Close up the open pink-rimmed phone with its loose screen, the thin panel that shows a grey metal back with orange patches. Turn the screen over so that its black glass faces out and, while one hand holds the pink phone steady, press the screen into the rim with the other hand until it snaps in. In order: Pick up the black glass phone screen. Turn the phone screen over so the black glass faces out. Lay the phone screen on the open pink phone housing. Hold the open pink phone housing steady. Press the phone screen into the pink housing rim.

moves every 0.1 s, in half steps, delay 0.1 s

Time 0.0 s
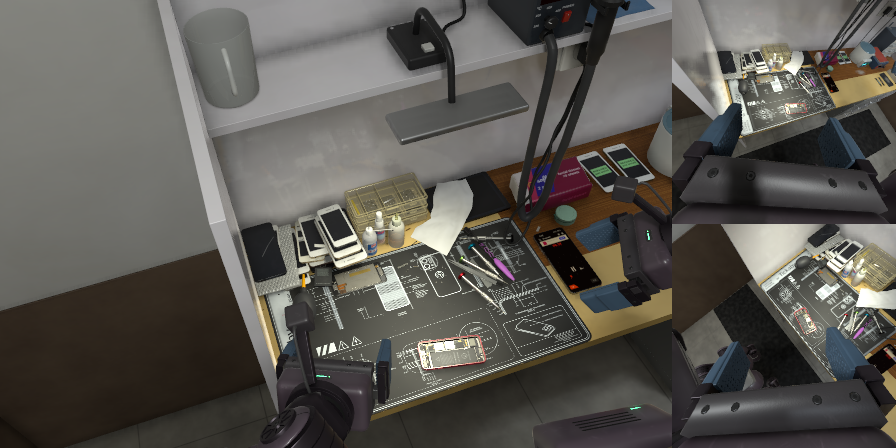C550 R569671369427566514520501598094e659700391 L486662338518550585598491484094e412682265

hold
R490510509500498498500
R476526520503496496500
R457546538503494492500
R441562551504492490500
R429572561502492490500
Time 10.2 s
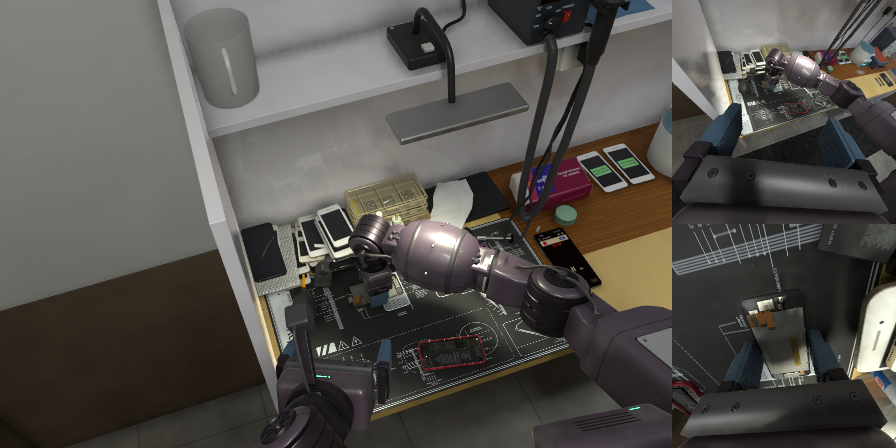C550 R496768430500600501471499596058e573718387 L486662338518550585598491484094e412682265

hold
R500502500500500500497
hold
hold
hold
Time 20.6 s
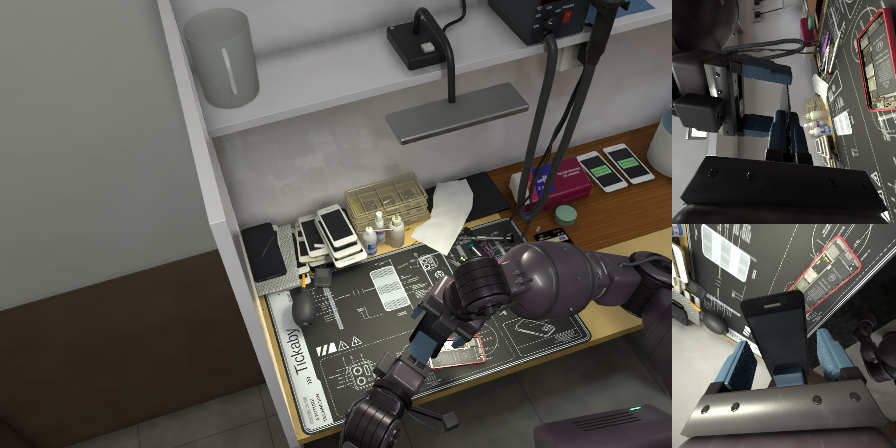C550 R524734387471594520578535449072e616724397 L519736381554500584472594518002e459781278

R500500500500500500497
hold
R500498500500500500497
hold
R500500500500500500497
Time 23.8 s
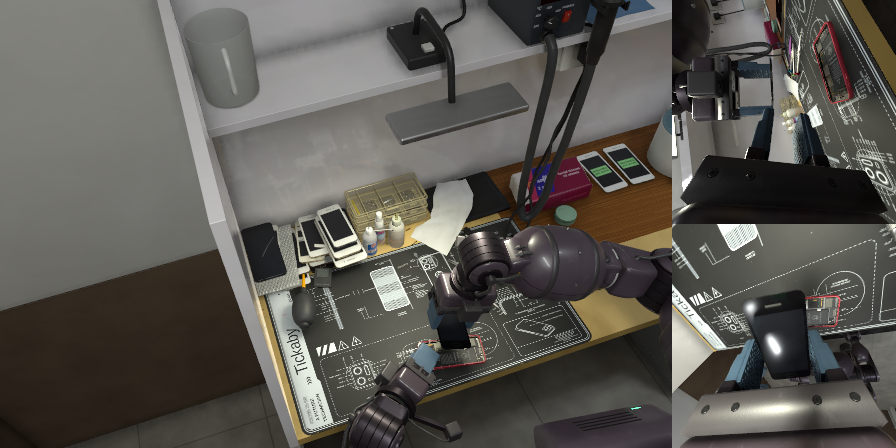C550 R531741394479598496594522525056e624723397 L519744377548529583457590494026e458780280

R505520495503430492500 L506524499479496515500
R505520495505430493500 L507524497479496515496
R505522495507430493500 L507524497479496515500
R505522497507430493500 L504522499480496513496
R504520499509430493500 L504524499478496513500
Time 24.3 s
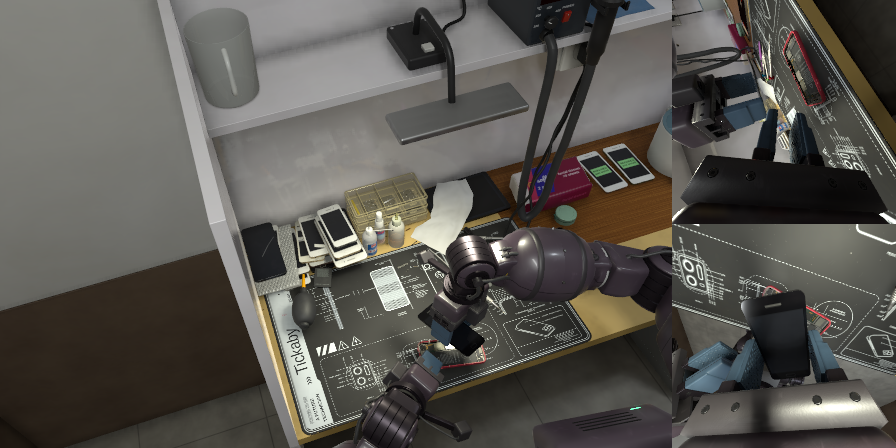C550 R532747392491599491562512578056e621721398 L521750376540549577446581476014e459779288

R504522499509430495500 L505522497477496515496
R504522499511430498500 L507522497479496515500
R504532499511434498500 L507522497479496515497
R504544499509438497500 L504522499480496513500
R504550499507454497500 L502518498484496512497
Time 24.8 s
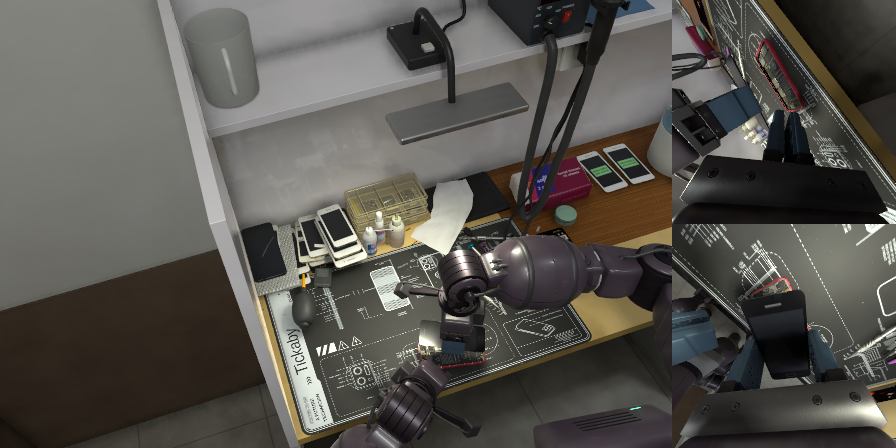C550 R533754392499600498505502600056e620721398 L522756375530568567438567460004e460777297

R502548498504476499500 L502512498489498508500
R500532498 L502506498493500505500
R500514500
hold
hold
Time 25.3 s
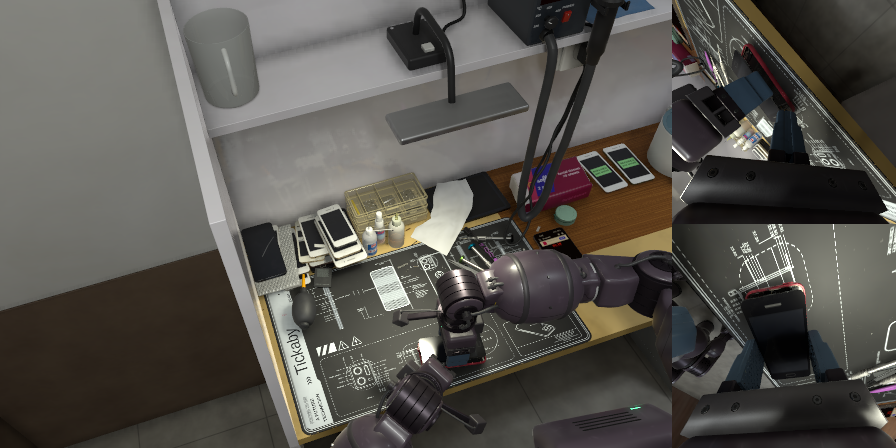C550 R533763392500600500489500599056e620724397 L523758375526574562435561454000e461777300

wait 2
R500504500
R500508498498502500500
R500512498
R500512500500502500500
R500510500
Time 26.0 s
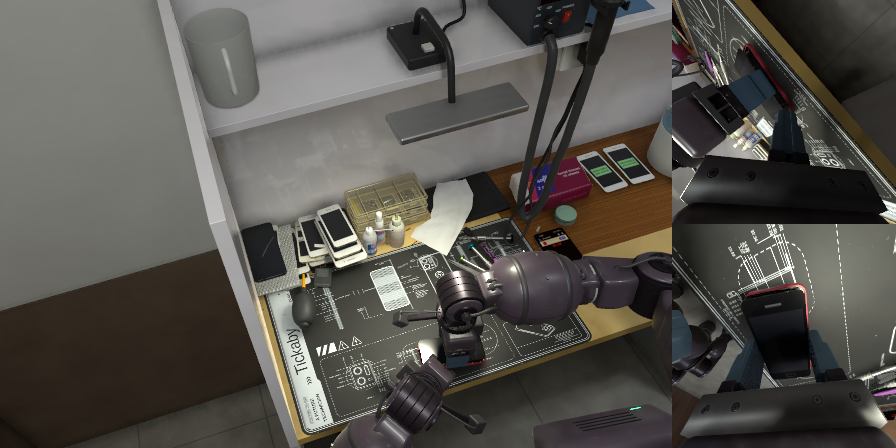C550 R533765392500600499490501599056e620725397 L523758375526574562435561454000e461777300

R500506500
hold
hold
R500500500
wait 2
R502504500500500498500
R502506502
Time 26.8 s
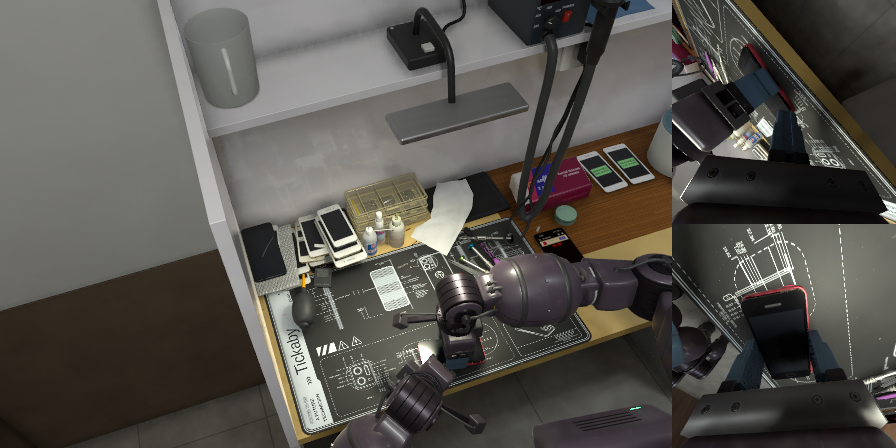C550 R533766392500600500490500600056e620726397 L523758375526574562435561454000e461777300

R502506502
R500506502500500500520
hold
R500506500500500498500
hold
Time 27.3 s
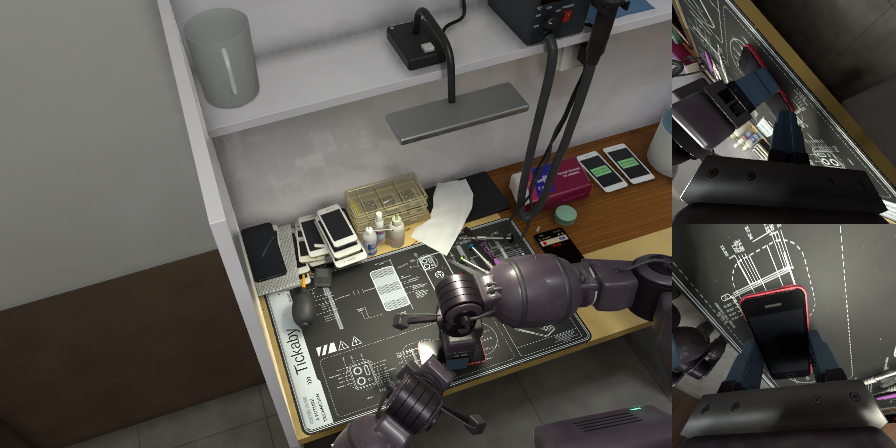C550 R533766392501600500490500600056e620726397 L523758375526574562435561454000e461777300

hold
hold
hold
hold
hold
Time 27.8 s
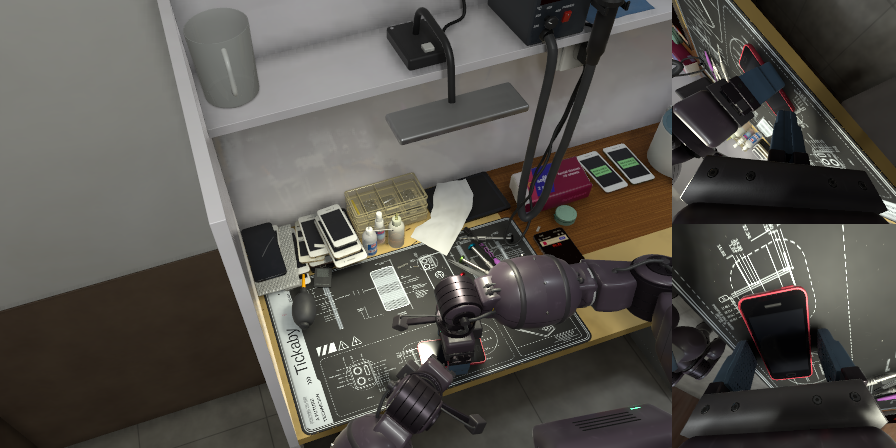C550 R533767392502600500490500600076e620726397 L523758375526574562435561454000e461777300

hold
hold
R506498501498500512500
R510498502498500522500
R516498503497500532500
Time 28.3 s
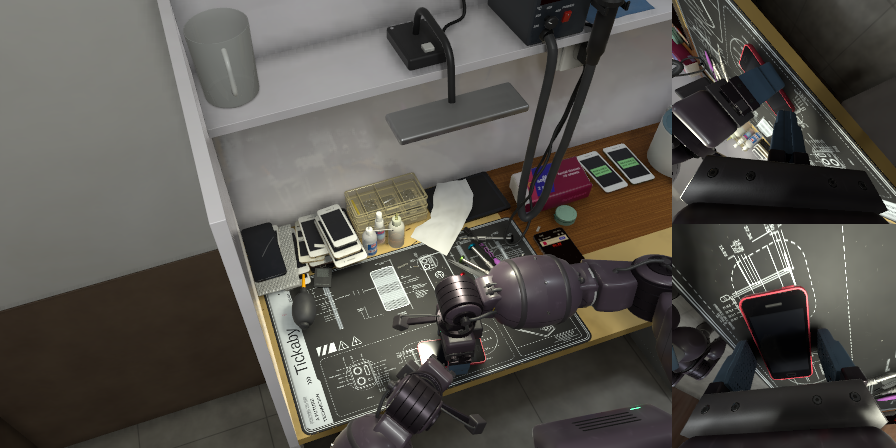C550 R534767392496600499490500600076e625727396 L523758375526574562435561454000e461777300

R514498500496500538500 L500500502
R518498501495500540500 L504502511e500496510
R518496501497500540500 L511504522e505496519
R518496503497500540500 L515508535500498500500e514498527
R518498501495500540500 L521510542e521498532
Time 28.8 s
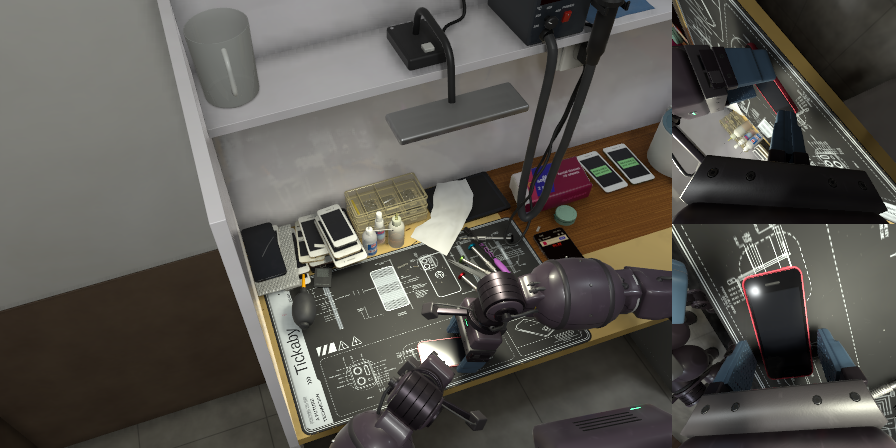C550 R538766392463593497490500599076e644732390 L524759378526574562435561454000e462776303

R518498501495500540500 L522508548
R518500501496500538500 L522508548
R514500502497500532500 L522510548498498500500
R510500502498500522496 L522512548
R504500501 L519512548
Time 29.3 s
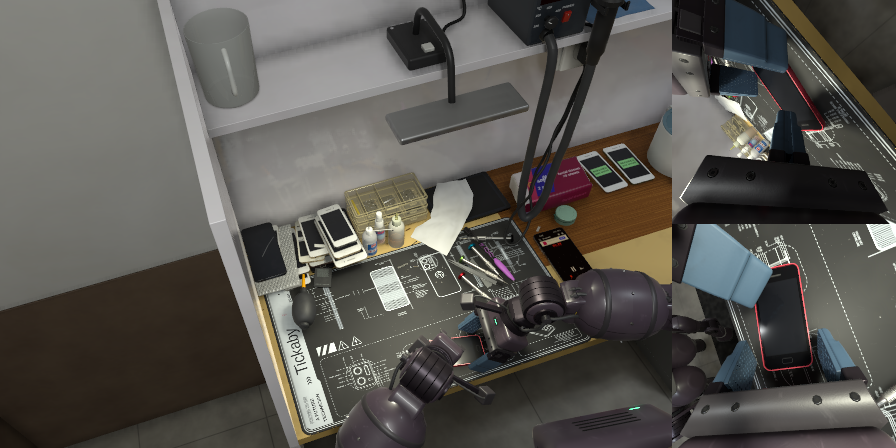C550 R543765393436576493490500599076e659736382 L530761391525575561436560453000e469775312

L518514541
L512516526
R500500500500500500496 L506514511500498498500
L502508502
R500500500500500500496
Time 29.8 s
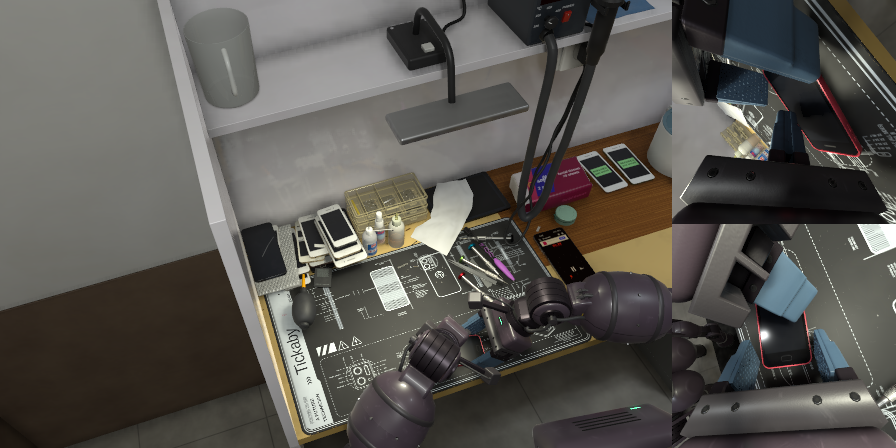C550 R543765393434575493490500599068e660736382 L534765398525575561436561452000e472775315

hold
R500500500500500500496
hold
R500502500498500500496
hold
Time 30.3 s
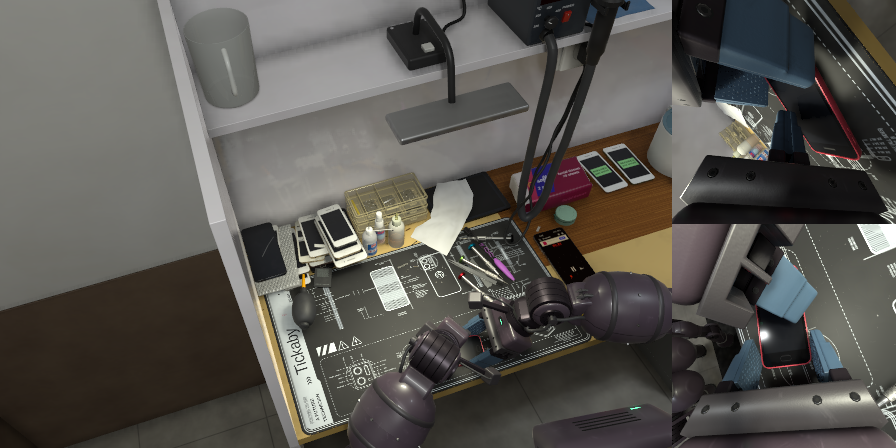C550 R543765393434575493490500599060e660736382 L534765398525575562436561452000e472775315

hold
hold
L500504502
L500510502
L500514500
L500514500
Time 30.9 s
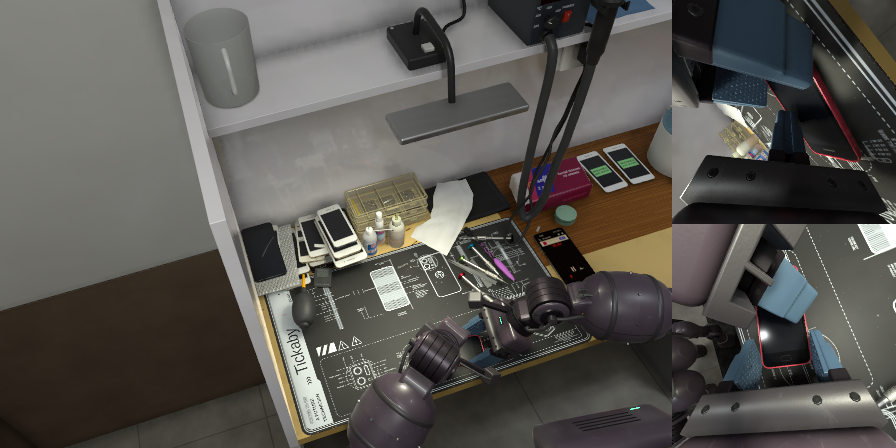C550 R543765393434575493490500599060e660736382 L534766398525575562437561452000e472775314

L500518500
L500522500
L500524500
L500526500
L500528500
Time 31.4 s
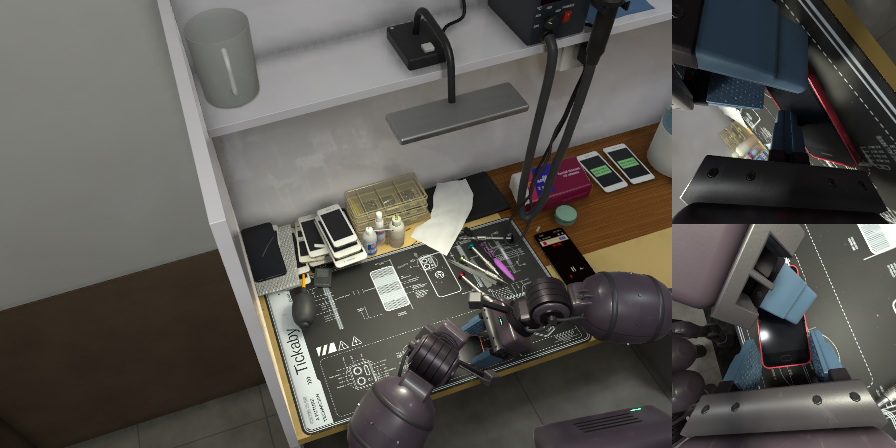C550 R543765393434575493490500599060e660736382 L534767398526573563437562453000e472776313

hold
hold
hold
R500502502500500500500
hold
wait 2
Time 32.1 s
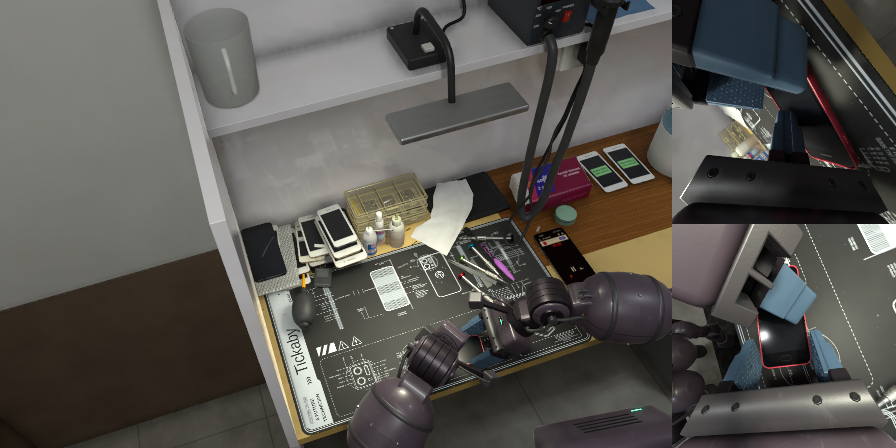C550 R543765393433574493490500599060e660737382 L534767398526573563438563453000e472776312

R500502502500500500525 L498516498
L499502496
L494484485
R500500502 L489466470497502504500
R502482502 L484456461
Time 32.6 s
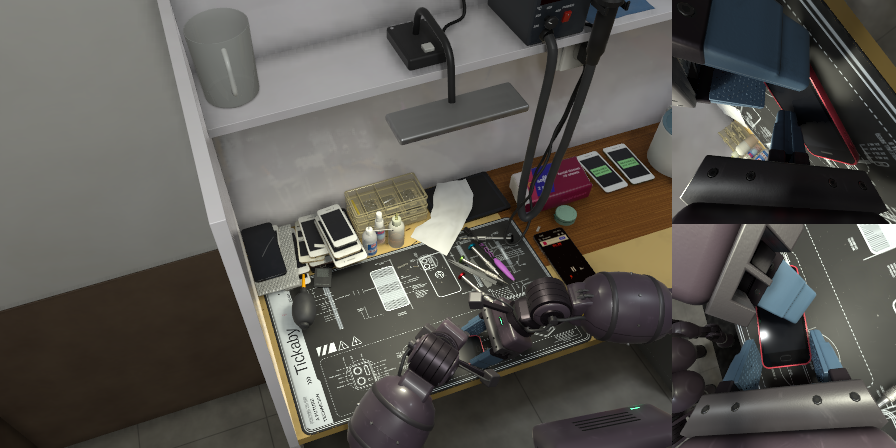C550 R543765392433574493490500599065e660737382 L533765396525574562437561452000e471776313

R506458503 L484456461500500502540
R520434501 L484460459500500502540
R536424502498500500500 L485464457500500500540
R546422506 L484468459498500500540
R546428506 L484470461498500500529e483492495
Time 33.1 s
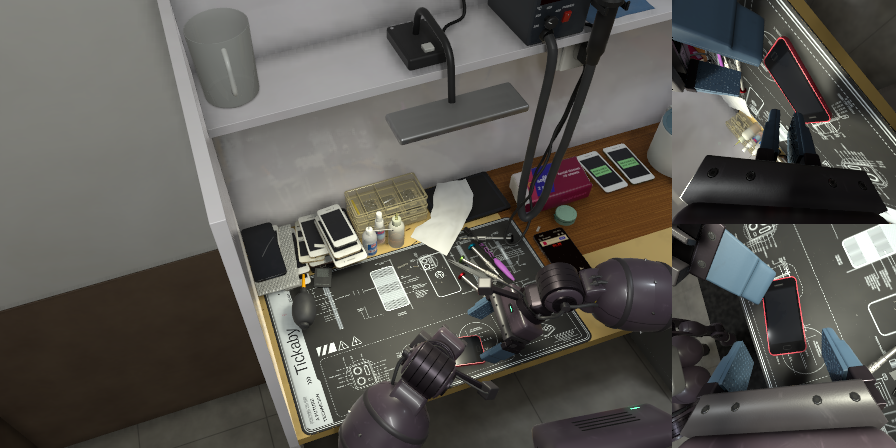C550 R549751393433574493490500600085e666726382 L529754385525574562436561453028e468775312

R536446504 L488478472
R522468502 L493486483
R512488502
hold
L500502500
